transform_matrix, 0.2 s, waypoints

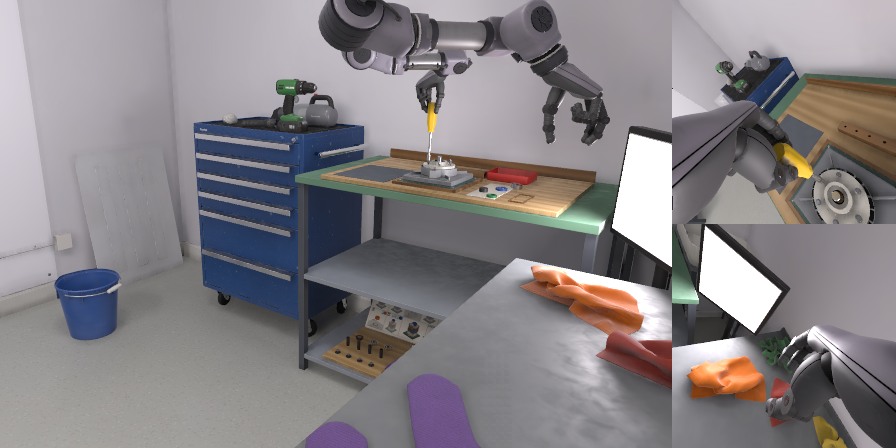R 381 -400 1120, 0 0 -100, 98 -18 0, 53, tips 15 13 124, 24 81 125, 5 81 126, -11 40 66, -27 38 59. L 399 450 1104, 4 3 -100, 36 -93 -1, 21, tips 14 -25 124, 22 -61 125, 5 -61 125, -12 -43 55, -28 -40 51. Base. Camera -215 -1330 1243, 15 95 -29, 99 -15 1
right matrix: 0.176 0.984 0.001 0.381 0.984 -0.176 -0.001 -0.400 -0.001 0.001 -1.000 1.120; gripper: 0.053; thumb: 0.015 0.013 0.124; index: 0.024 0.081 0.125; middle: 0.005 0.081 0.126; ring: -0.011 0.040 0.066; little: -0.027 0.038 0.059
left matrix: 0.931 0.364 0.044 0.399 0.363 -0.932 0.025 0.450 0.050 -0.007 -0.999 1.104; gripper: 0.021; thumb: 0.014 -0.025 0.124; index: 0.022 -0.061 0.125; middle: 0.005 -0.061 0.125; ring: -0.012 -0.043 0.055; little: -0.028 -0.040 0.051
base: 0.000 0.000 0.000

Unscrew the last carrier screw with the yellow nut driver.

right matrix: 0.175 0.985 -0.001 0.380 0.985 -0.175 0.001 -0.401 0.001 -0.001 -1.000 1.121; thumb: 0.015 0.012 0.124
left matrix: 0.868 0.497 0.021 0.397 0.496 -0.868 0.034 0.449 0.035 -0.019 -0.999 1.101; gripper: 0.006; thumb: 0.020 -0.063 0.108; index: 0.020 -0.040 0.117; middle: 0.005 -0.041 0.113; little: -0.027 -0.040 0.051
